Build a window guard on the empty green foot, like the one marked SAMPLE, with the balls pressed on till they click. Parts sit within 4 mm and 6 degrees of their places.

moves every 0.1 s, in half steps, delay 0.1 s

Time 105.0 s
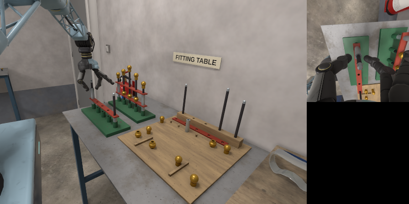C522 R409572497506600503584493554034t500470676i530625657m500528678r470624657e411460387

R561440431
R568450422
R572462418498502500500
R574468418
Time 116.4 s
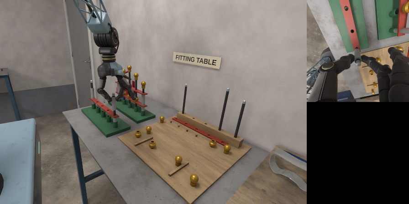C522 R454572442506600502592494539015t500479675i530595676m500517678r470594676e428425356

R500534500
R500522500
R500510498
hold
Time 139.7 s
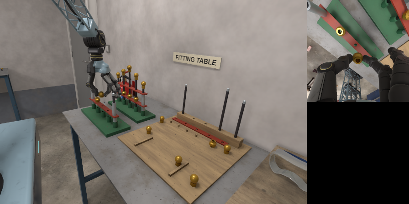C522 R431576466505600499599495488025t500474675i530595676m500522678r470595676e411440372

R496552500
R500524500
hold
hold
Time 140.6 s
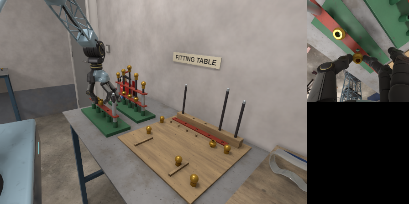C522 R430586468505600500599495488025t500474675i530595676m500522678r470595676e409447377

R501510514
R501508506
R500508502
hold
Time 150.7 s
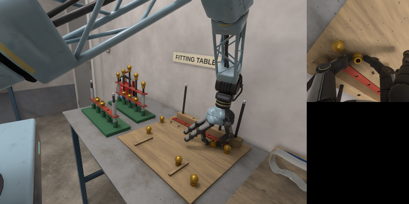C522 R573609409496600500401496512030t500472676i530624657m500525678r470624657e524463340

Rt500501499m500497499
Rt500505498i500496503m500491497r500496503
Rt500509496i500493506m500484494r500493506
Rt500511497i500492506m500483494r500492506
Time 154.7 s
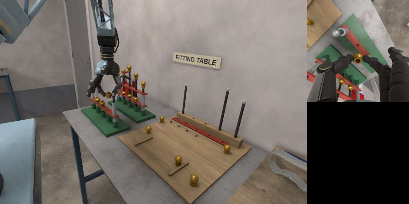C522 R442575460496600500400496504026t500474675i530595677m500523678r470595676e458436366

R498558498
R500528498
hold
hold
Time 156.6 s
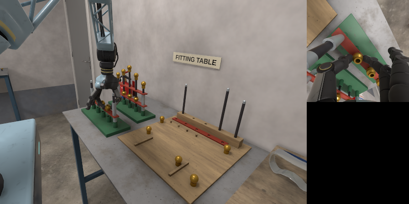C522 R442589456496600501400496504027t500473676i530595677m500524678r470595676e458442371

Rt500501500m500499500
Rt500499500m500501500
hold
Rt500499500m500500499
Rt500499500m500501500
Rt500495500i500502499m500505500r500502499
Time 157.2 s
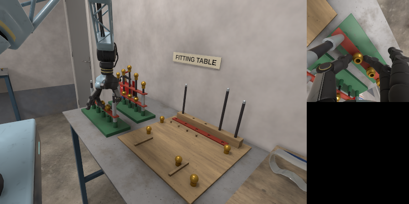C522 R442589456496600501400496504030t500472676i530595677m500525678r470595676e458442371

Rt500492500i500515491m500508500r500515492
Rt500494500i500517490r500520489
Ri500516490r500520488
Ri500515490m500501500r500515489
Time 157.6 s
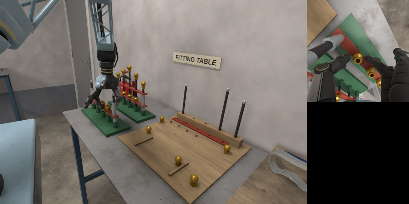C522 R442589456496600501400496504044t500465676i530609669m500532678r470611668e458442371

Ri500512491r500509492
Ri500508493r500505496
Ri500503497r500503497
Ri500505496
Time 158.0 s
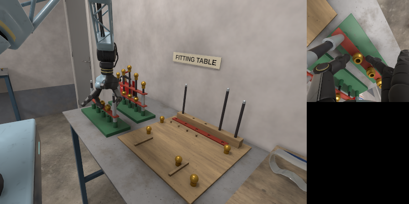C522 R442589456496600501400496504045t500465676i530620661m500533678r470620661e458442371

Ri500505496r500505496
Ri500504496r500505496
R502496500t500502500m500499500r500506495
R502478500t500501500
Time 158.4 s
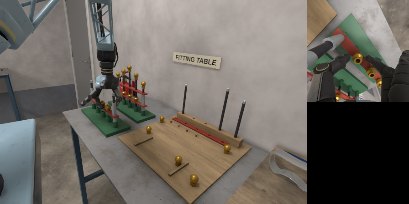C522 R442589456496600501400496504044t500465676i530622660m500533678r470623658e458442371

R504456500t500504499i500502498m500495499r500500499
R512428499500502500500t500501500i500504497m500499500r500501499
R526410495500504500500t500501500m500499500
R546404493500508502500t500505499i500501499m500493499r500502499
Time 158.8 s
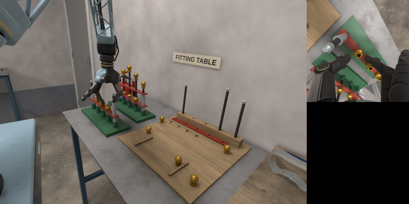C522 R444578457496600501400496505040t500467676i530622659m500530677r470621660e458438367

R563412491498510502500t500501500i500502498m500500501r500503497
R583428489498514502500t500502500i500500499m500497500r500502498
R593444488498516502500t500499501i500501499m500502501
R603460487500518502500
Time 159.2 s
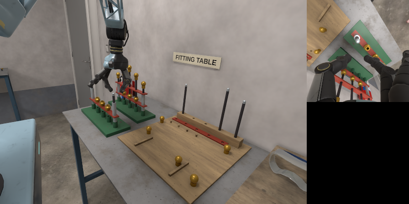C522 R460560454495600501401494514035t500469675i530624657m500528678r470624657e464430355

R609474486500518502500
R612484490500518502500
R612484496500518502500
R611486502500518502500e536512498
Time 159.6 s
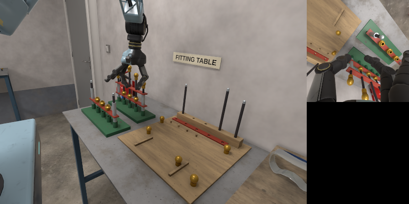C522 R482556452493600503404493526037t500468676i530625657m500529678r470625657e472430351

R612486508500518502500e537518504
R610486514500520502500e539524510
R611486520500520502500e541530512
R608486529500520502500
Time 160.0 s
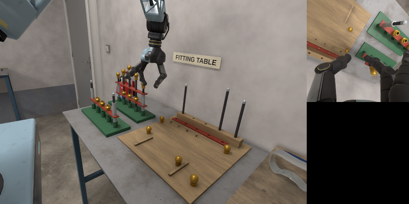C522 R501553454492600503408491537037t500468676i530625657m500529678r470625657e478432352

R605486537502518502500
R601486543502518502500
R601486545502518500500
R600490550502518500500
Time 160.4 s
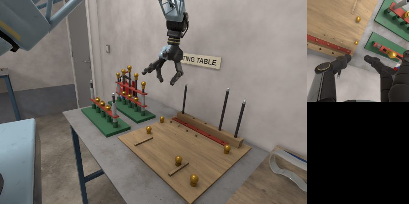C522 R525550463490599505414489551037t500468676i530625657m500529678r470625657e489445359

R598492552502518502500
R594498552502518502500
R588502547502516500500
R564512535502512500500
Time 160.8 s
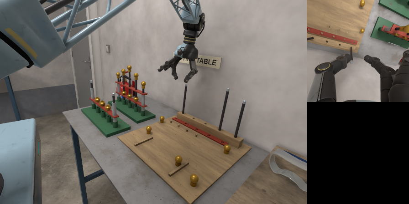C522 R542549472489599507421487559037t500468676i530625657m500529678r470625657e495457365

R541518524502508500500
R517514510
R504506504
hold
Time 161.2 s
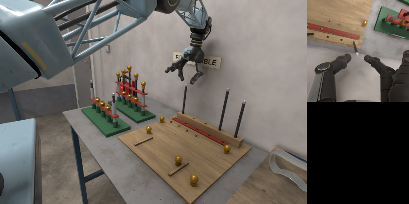C522 R550552476490599508424487563037t500468676i530625657m500529678r470625657e500469371

hold
R500500500
hold
hold
hold
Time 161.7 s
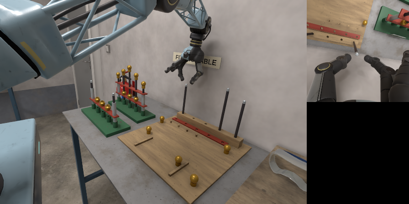C522 R550552476490599508424487563037t500468676i530625657m500529678r470625657e499469371

R500520500t500502500m500498500
R500542500t500506500m500495500
R500564498500502500500m500495500
R500570498t500502499m500498499
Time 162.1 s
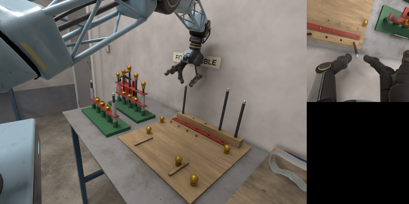C522 R550557476490599508424487563031t500471676i530625657m500526678r470625657e500470371

R500570498t500505499i500497502m500492498r500497502
R500568500t500501500i500501500m500498500r500500499
R500568500t500505499i500498502m500493498r500498502
R500566500t500500501i500502499m500502501r500502498
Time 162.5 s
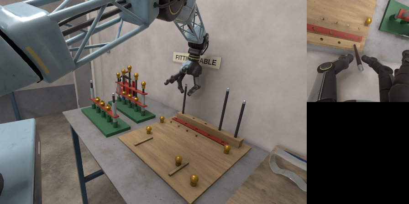C522 R550571476490599508424487564023t500475675i530623658m500521677r470623658e501474372

R502556500
R500544498
R500526498
Rr500501500
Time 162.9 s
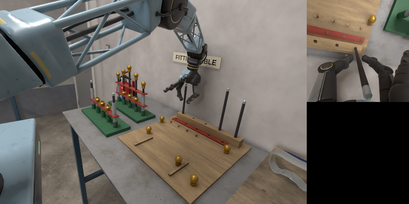C522 R550583476490599508424487564024t500475676i530625657m500522678r470624657e503479374

hold
hold
hold
Rt500503499m500499500
Rt500506499m500495500
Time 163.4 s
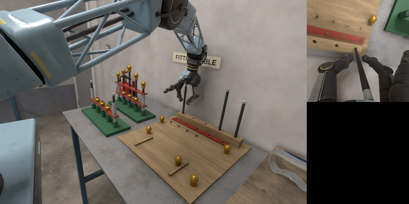C522 R550583476490599508424487564024t500475676i530625657m500522678r470625657e503479374

Rt500506500
Rt500505500m500495500
Rt500505500m500495500
Rt500505500m500495500
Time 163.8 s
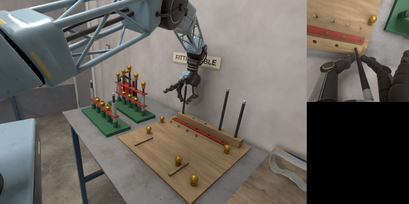C522 R550583476490599508424487564013t500481676i530625657m500517678r470625657e503479374

Rt500505500m500495500
Rt500504498m500492497r500499501
Rt500514493i500496503m500477488r500496503
R500500500t500523488i500493506m500464479r500493506
Rt500526486i500493506m500461476r500493506
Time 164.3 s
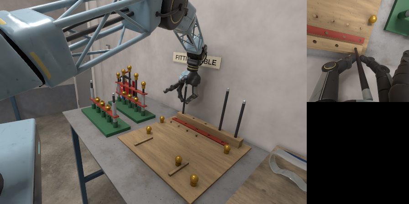C522 R550583476490599508424487564006t500484676i530623658m500514678r470623658e503479374

Ri500492506r500492506
Ri500492506r500492506
Ri500492506r500492506
Ri500492505r500492505
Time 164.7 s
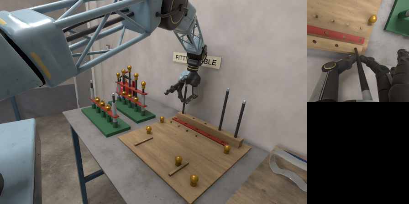C522 R550583476490599508424487564005t500485675i530614666m500513677r470613666e503479374

Ri500492505
hold
Ri500494503r500495503
Rr500494503
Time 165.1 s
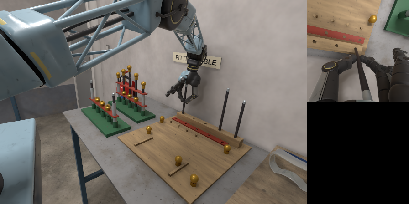C522 R550583476490599508424487564005t500485675i530605672m500513677r470605671e503479374

Ri500496502
R500496500i500495502r500496502
Rr500496502
hold
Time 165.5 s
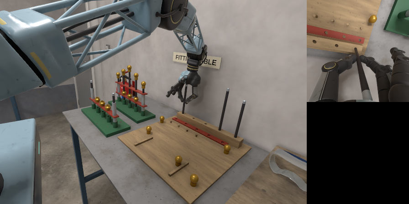C522 R550583476490599508424487564005t500485675i530599675m500513677r470599674e503479374

Ri500498501
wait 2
R500476498
R500450498
R500416500
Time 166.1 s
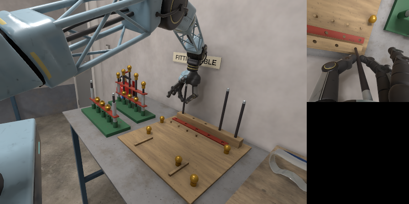C522 R550582476490599508424487564005t500485675i530595676m500513677r470596676e503479374

R500396500
R500384500
R500380498
R498380498498500500500
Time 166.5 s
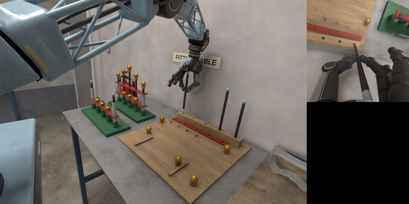C522 R550559476490599509424487564005t500485675i530595676m500513677r470596676e500469371

R498382500
R494382501
R488384497500498500500
R469390495500494500500
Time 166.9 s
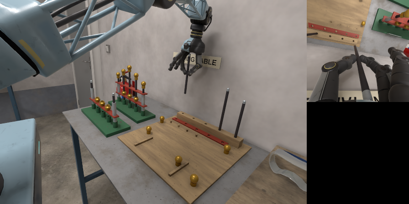C522 R549535476490599508424487564005t500485675i530595676m500513677r470596676e497465370

R447400492500490500500
R423418490500486500500
R402440486498482500500
R390466484498480500500
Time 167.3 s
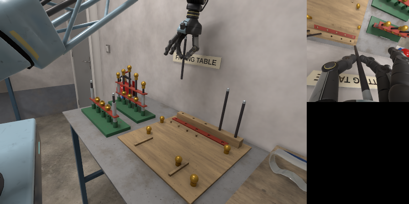C522 R539518475490599508420487559005t500485675i530595676m500513677r470596676e492457367

R386484484498480500500
R385496482500480502500
R384504484500480502500e449444471
R384510488500480502500
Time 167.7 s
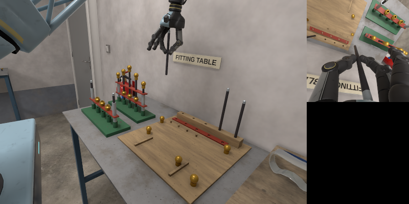C522 R517514472489599506413488547005t500485675i530595676m500513677r470596676e482442360

R383510495500480500500
R383510499500478500500
R386510502498478500500
R382510511498478502500
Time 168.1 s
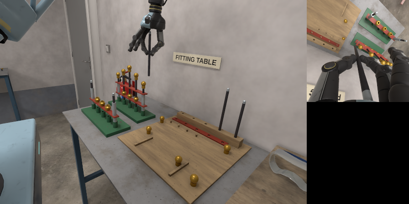C522 R490517470489599504406488532005t500485675i530595676m500513677r470596676e470433356

R385510516500480502500
R386512520500480502500
R386510524500480500500
R389512532500478500500
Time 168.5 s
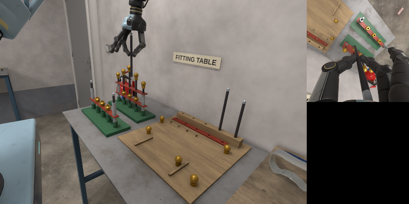C522 R470519473488599502403487520005t500485675i530595676m500513677r470596676e465432358

R389512538500478502500
R392514540500480502500
R394520540500480500500
R396530539502480500500
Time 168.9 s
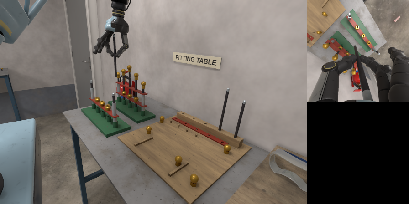C522 R447522481487599500401487505005t500485675i530595676m500513677r470596676e458437366

R400544539502482502500
R411560534500484502500
R425576530500486500500
R446590522500490500500
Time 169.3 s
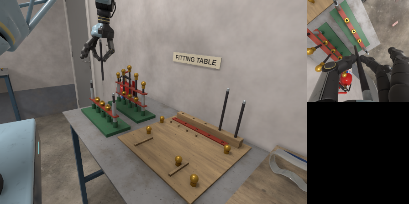C522 R425533489487599498401487491005t500485675i530595676m500513677r470596676e449447379

R463594512502494500500
R482578504
R492554501502498502500
R500526500
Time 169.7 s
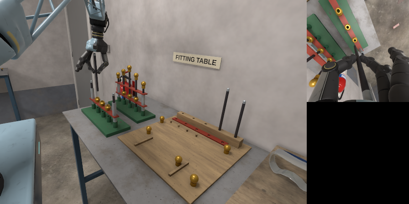C522 R418550492488599498402488487005t500485675i530595676m500513677r470596676e448453383

R504508500
hold
hold
hold
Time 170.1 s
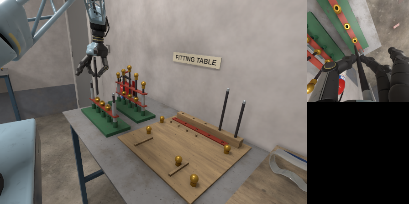C522 R418553492487599498402487486005t500485675i530595676m500513677r470596676e448454384

hold
R502500484
R505504469
R508506465
R507508471
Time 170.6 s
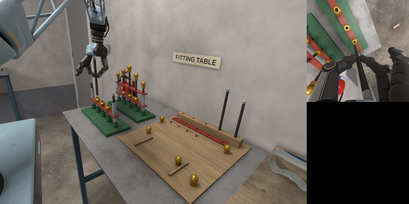C522 R419553488487599498402487486005t500485675i530595676m500513677r470596676e449450381

R504506485
hold
R500498498
hold
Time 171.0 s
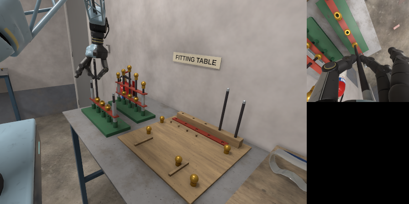C522 R419555486487599498402487487005t500485675i530595676m500513677r470596676e450449379

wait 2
R498502500
R498506498
R498510498
R500510498
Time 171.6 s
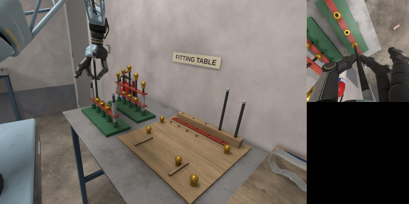C522 R419555486487599498402487486005t500485675i530595676m500513677r470596676e450449380

hold
hold
hold
R500512498
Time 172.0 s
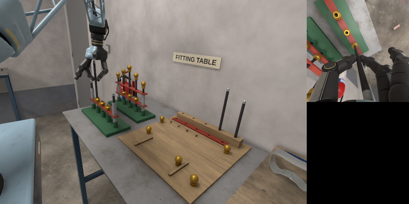C522 R419557485487599498402487486005t500485675i530595676m500513677r470596676e450449380

R500526498
R500530498
R500524500
R500516498
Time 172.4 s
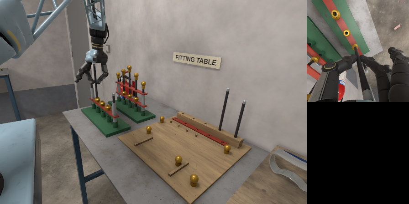C522 R419562485487599498402487486005t500485675i530595676m500513677r470596676e450451381

R500514498
hold
hold
hold
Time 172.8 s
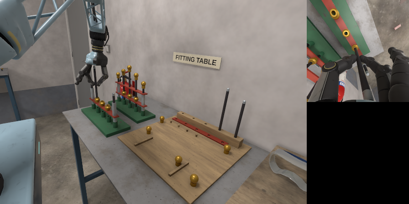C522 R419564485487599498402487486005t500485675i530595676m500513677r470596676e451452382

R502514500
R502530500
R504538500
R502532500
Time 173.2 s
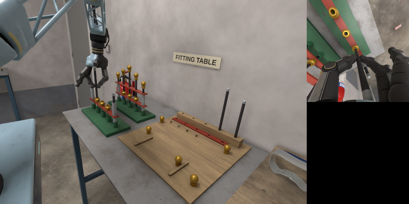C522 R419569485487599498402487486005t500485675i530595676m500513677r470596676e451453383

R502528498e495510509
R500528498
R500530498
R502532498
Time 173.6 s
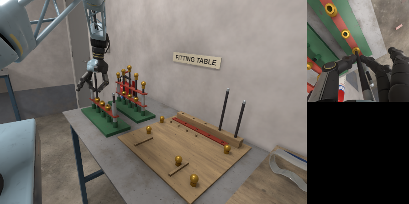C522 R419575485487599498402487487005t500485675i530595676m500513677r470596676e450456384

R502530498
R500522498
R500510500
R502502500
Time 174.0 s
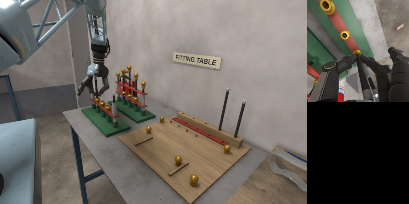C522 R419580485487599498402487486005t500485675i530595676m500513677r470596676e451458386

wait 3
Rt500513495m500478490
Rt500499500m500499500
Rm500501500
hold
Rt500500499
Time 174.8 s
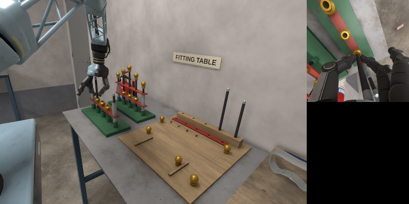C522 R419580485487599498402487486009t500484675i530595676m500516678r470596676e451458386

Rt500499500m500500499
Rt500495500i500502499m500504500r500502499
Rt500491501i500515492m500507500r500515492
Ri500517491r500520488
Rt500496500i500516490r500520487
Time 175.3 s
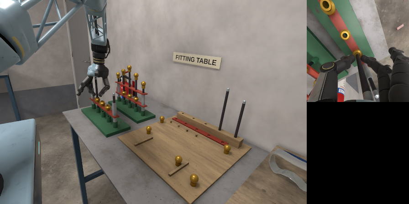C522 R419581485487599498402487486017t500479675i530599674m500519678r470601674e451459386

Rt500498500i500515489r500514489
Ri500512490r500509493
Ri500509493r500505495
hold
